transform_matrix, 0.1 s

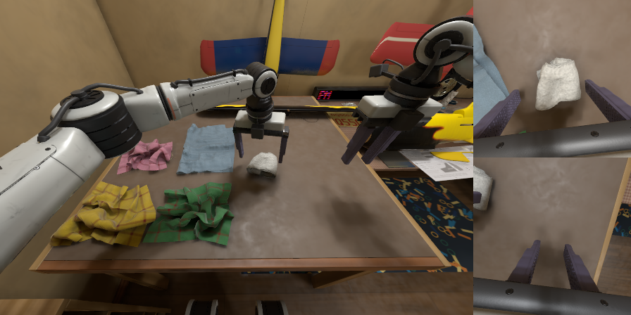R 453 -326 923, 0 0 -100, 1 -100 0, 45. L 540 -81 847, 9 -13 -99, -28 -96 10, 124. Base. Head 0 45. Camera 151 0 1228, 71 0 -71, 0 -100 0
right matrix: 1.000 0.009 0.004 0.453 0.009 -1.000 -0.004 -0.326 0.004 0.004 -1.000 0.923; gripper: 0.045
left matrix: 0.956 -0.280 0.090 0.540 -0.268 -0.955 -0.125 -0.081 0.121 0.095 -0.988 0.847; gripper: 0.124
base: 0.000 0.000 0.000
head: 0.002 0.786

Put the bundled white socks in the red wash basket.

left matrix: 0.951 -0.282 0.125 0.540 -0.272 -0.958 -0.091 -0.085 0.145 0.052 -0.988 0.848
head: 0.005 0.785
